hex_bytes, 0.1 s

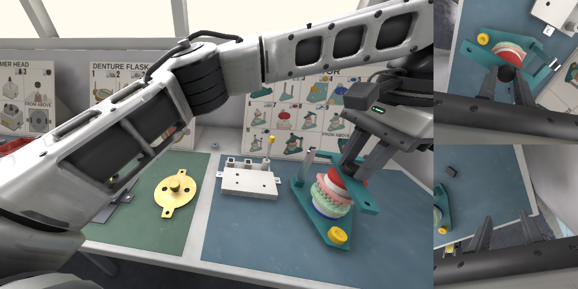R 478 164 131, 0 100 0, 96 0 -29, 44. L 250 184 199, 0 100 0, -4 0 100, 27. Base. Camera 326, 0 57 82, 100 0 0

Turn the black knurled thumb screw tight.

8008008008008008009878008008008008008009F5800800800
